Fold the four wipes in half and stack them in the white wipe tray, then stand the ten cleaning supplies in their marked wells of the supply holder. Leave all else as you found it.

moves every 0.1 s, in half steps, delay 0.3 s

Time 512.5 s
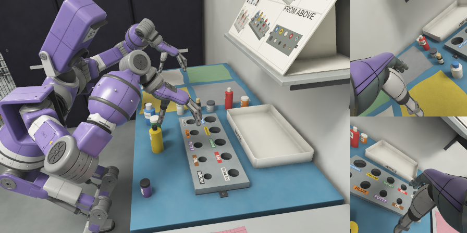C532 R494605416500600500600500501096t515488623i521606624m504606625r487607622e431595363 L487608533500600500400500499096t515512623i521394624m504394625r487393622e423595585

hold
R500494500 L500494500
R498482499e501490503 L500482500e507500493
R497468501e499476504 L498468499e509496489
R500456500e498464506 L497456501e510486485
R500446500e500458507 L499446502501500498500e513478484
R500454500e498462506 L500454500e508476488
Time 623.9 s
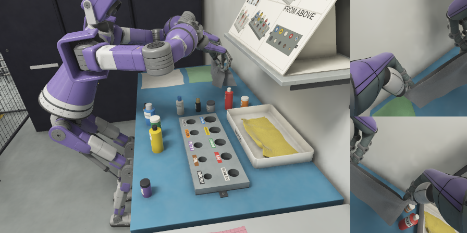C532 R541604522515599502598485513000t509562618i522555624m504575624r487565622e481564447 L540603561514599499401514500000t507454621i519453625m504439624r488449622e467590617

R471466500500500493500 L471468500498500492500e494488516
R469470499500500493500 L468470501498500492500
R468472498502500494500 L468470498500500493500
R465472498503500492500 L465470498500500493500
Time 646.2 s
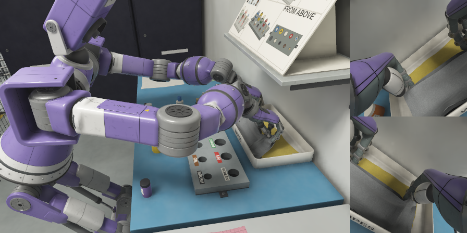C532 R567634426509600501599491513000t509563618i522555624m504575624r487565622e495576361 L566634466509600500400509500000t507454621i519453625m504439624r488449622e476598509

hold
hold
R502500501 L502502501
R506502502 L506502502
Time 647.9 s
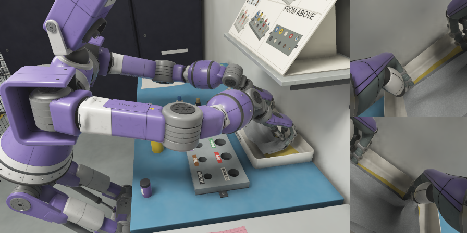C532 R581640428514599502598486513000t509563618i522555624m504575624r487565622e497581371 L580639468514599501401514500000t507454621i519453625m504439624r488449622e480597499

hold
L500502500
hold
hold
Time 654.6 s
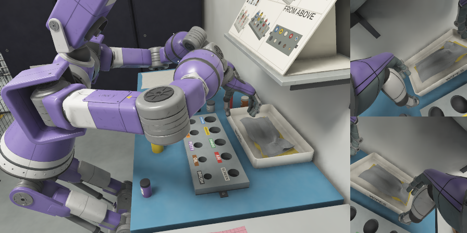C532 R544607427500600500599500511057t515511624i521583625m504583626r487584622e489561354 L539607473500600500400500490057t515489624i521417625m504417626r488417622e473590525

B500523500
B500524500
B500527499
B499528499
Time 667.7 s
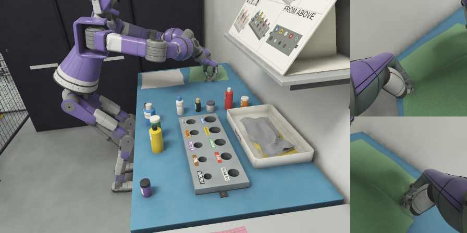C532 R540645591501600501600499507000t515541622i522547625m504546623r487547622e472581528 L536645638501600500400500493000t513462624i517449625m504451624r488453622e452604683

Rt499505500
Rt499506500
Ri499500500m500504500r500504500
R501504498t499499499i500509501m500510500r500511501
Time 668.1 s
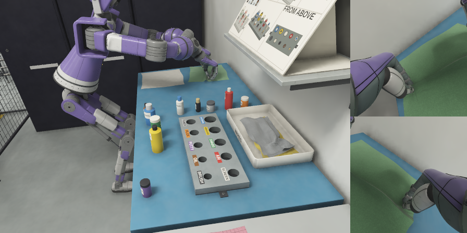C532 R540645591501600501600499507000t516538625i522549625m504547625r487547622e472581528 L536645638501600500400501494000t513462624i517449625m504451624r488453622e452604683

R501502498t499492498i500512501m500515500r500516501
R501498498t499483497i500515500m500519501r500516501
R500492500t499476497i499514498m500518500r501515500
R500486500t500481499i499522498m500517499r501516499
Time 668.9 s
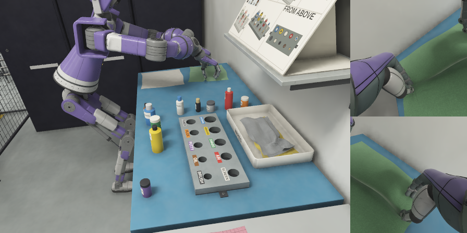C532 R540643591501600500600499507037t515519623i521569625m504572625r488571622e472580528 L536645638501600500400500494000t513462624i517449625m504451624r488453622e452604683

R487486501500504500500
R486490500500504500500
R486496500500506500500
R487506501
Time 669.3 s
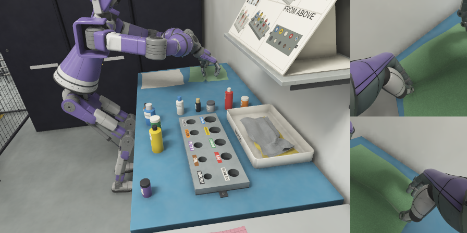C532 R538639591501600500600499504048t514515625i521579625m504578625r487579622e472578527 L536645638501600500400501493000t513462624i517449625m504451624r488453622e452604683

R489516502
R494520501500502500500
R498520499
R500518500
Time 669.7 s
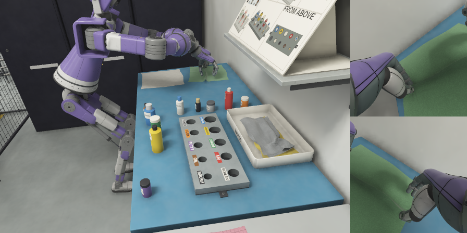C532 R535639591501600500600499501048t514516625i521579625m504578625r487579622e471578526 L536645638501600500400501493000t513462624i517449625m504451624r488453622e452604683

R500514500
R502510501
hold
R500504500
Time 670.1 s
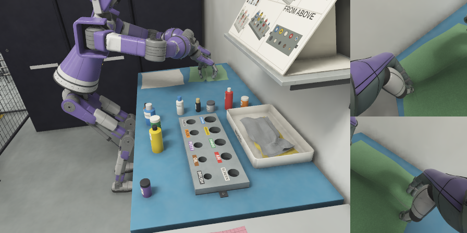C532 R535643591501600500600499500048t514516625i521579625m504578625r487579622e471580527 L536645638501600500400501493000t513462624i517449625m504451624r488453622e452604683

hold
hold
hold
R502502501
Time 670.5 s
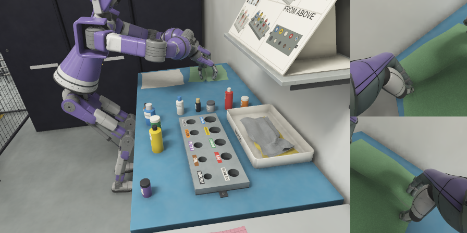C532 R535644591501600500600499500048t514516625i521579625m504578625r487579622e471581527 L536645638501600500400501493000t513462624i517449625m504451624r488453622e452604683

R501504503
R501508503
R500508500
R500508500
Rt501500500
hold
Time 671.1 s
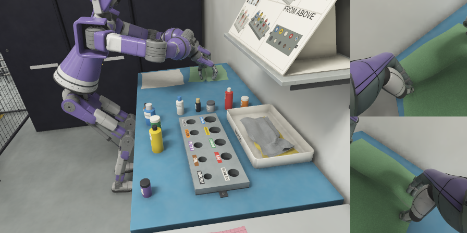C532 R535645591501600500600499500048t514515625i521579625m504578625r487579622e471581527 L536645638501600500400501493000t513462624i517449625m504451624r488453622e452604683

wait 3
Rt502500500
hold
hold
Rt501504500i500497500m500497500r500496500
R498508499t501505500i500496500m500496500r500495500
R498508499499500502500i500496500m500496500r500495500
Ri500496500m500496500r500495500
Rt501505500i500496500m500496500r500495500
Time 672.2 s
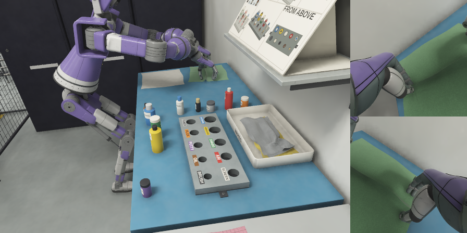C532 R535645591501600500600499500048t514515624i521578625m504578625r487578622e471581527 L536645638501600500400501493000t513462624i517449625m504451624r488453622e452604683

Rm500496500r500495500
Ri500496500m500495500r500495500
Rt501501500r500495500
R501508498i500497501m500495500r500495500
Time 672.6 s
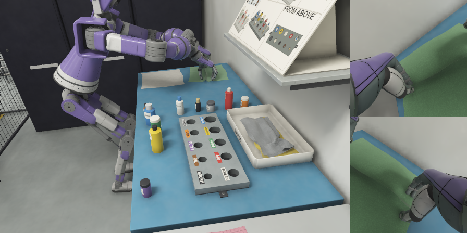C532 R535645591500600500600500501043t514516624i521573625m504575625r487572622e471581528 L536645638501600500400501493000t513462624i517449625m504451624r488453622e452604683

Ri500497501m500495500r500495500
Ri500496500m500495500r500495500
Ri500494500m501500500r500495500
Ri500493500m500501500r500495500
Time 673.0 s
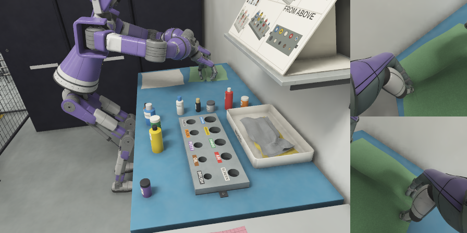C532 R535645591500600500600500501040t515515625i521569625m504573625r487565622e471581528 L536645638501600500400501493000t513462624i517449625m504451624r488453622e452604683

Rr500495500
Rt500501500r500495500
Rt500510499i500494498m500497499r500503500
Rt501518496i499489496m500494498
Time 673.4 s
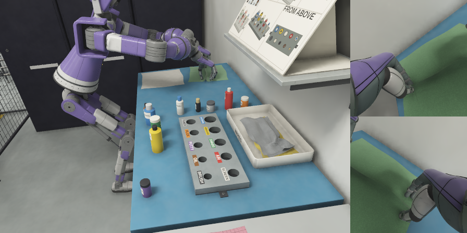C532 R535645591500600500600500501037t515516625i521565626m504572625r487559622e471581528 L536645638501600500400501493000t513462624i517449625m504451624r488453622e452604683

Rt502526494i499484495m500491498r500504500
Ri499486495m500492498r501500500
Rt501512497i500490497r500498500
Rt501509498i500492498m500494500r500496500
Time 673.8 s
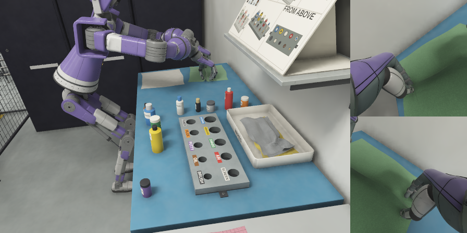C532 R535645591501600500600499500031t515521624i521563626m504571625r487558622e471581528 L536645638501600500400501493000t513462624i517449625m504451624r488453622e452604683

R498506499m500495500r500496500
Rt500510497i499490497m500496500r500495500
Rt501512496i499488496m500495499r500495500
hold
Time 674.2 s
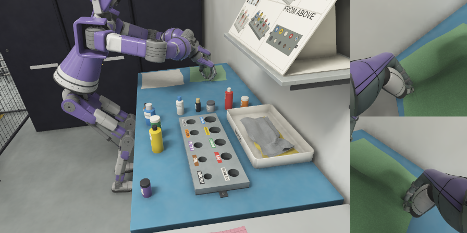C532 R535646591500600500600500501004t517538621i521553623m504562623r487559622e471581528 L536645638501600500400501493000t513462624i517449625m504451624r488453622e452604683

Rt501513495i500487495m500496499r500496500
R498510499t501513495i500486495m501496499
Rt501513495i499486495r500497500
Rt501513495
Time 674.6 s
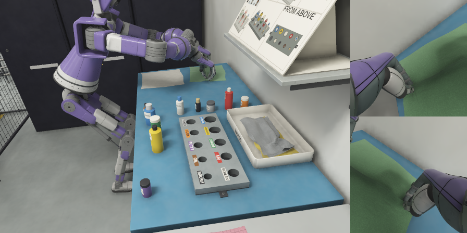C532 R535645591500600500600500501001t516539621i520552625m504557623r487553622e471581527 L536645638501600500400501493000t513462624i517449625m504451624r488453622e452604683

Ri497487495m500496500r500498499
Rt502511496i498486495
Rt502509497r500498500
Rt503510497i497487494m500497499r500498500
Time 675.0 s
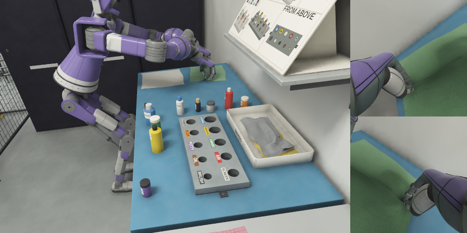C532 R535645591500600500600500500000t516541621i522551625m505555623r487550622e471581528 L536645638501600500400501493000t513462624i517449625m504451624r488453622e452604683

Rt503512496i497486494m500496499
Rt504513496
hold
Rt504513495m500496499
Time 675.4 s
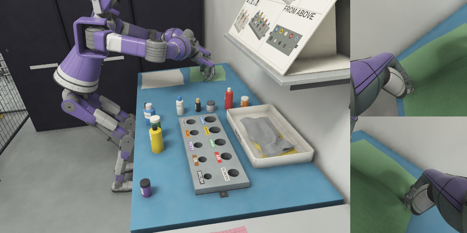C532 R535645591500600500600500500000t514544620i522548625m504552623r487548622e471581527 L536645638501600500400501493000t513462624i517449625m504451624r488453622e452604683

Rm500495498
R496508502t504513494 L502500501
R496506502 L502496501
R496502502 L502492501
R497496501 L500486500
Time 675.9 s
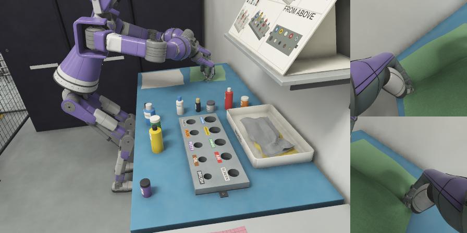C532 R535645591501600500600499500000t513545621i523547625m504551624r487547621e471581527 L536645638501600500400501493000t513462624i517449625m504451624r488453622e452604683

R497492501 L500482500
R500488500 L500480500
R500488500 L500482500
R501490498 L500486500
